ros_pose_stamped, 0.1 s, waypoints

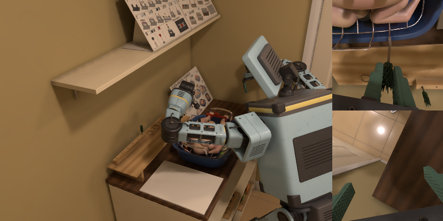R 592 -204 226, -27 -10 -96, 21 96 -16, 110. L 483 390 236, 28 11 -95, -37 93 0, 15. Base. Camera -855 937 1097, 82 -29 -49, -36 -93 -7
right_pose: {position: {x: 0.5924, y: -0.2035, z: 0.2259}, orientation: {x: -0.117, y: -0.982, z: 0.065, w: 0.131}}
right_gripper: {position: 0.1099}
left_pose: {position: {x: 0.4828, y: 0.3904, z: 0.2358}, orientation: {x: -0.186, y: 0.970, z: 0.030, w: 0.151}}
left_gripper: {position: 0.0153}
base: {forward: 0.0000, left: 0.0000, turn_left: 0.000}

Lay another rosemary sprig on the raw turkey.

right_pose: {position: {x: 0.5926, y: -0.2037, z: 0.2256}, orientation: {x: -0.112, y: -0.983, z: 0.059, w: 0.131}}
left_pose: {position: {x: 0.4686, y: 0.3360, z: 0.2428}, orientation: {x: -0.196, y: 0.965, z: 0.030, w: 0.169}}
left_gripper: {position: 0.0134}
base: {forward: -0.0001, left: 0.0001, turn_left: 0.000}
